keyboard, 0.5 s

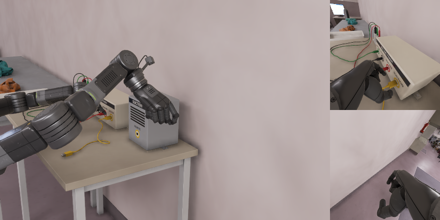R 1 407 1129, 16 96 21, 80 0 -61, 29, tips 15 16 107, 16 78 107, 7 44 74, -10 40 66, -22 39 59. L -309 604 1849, 56 78 28, 46 -1 -89, 29, tips 15 -17 125, 15 -79 126, 7 -43 69, -10 -41 61, -22 -40 56. Base. Camera 702, 1 31 95, 100 -2 0

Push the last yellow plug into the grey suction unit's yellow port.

L> a10 r9 s7 e2 z5 middle 0 0 2 ring 0 1 2 little 0 0 2
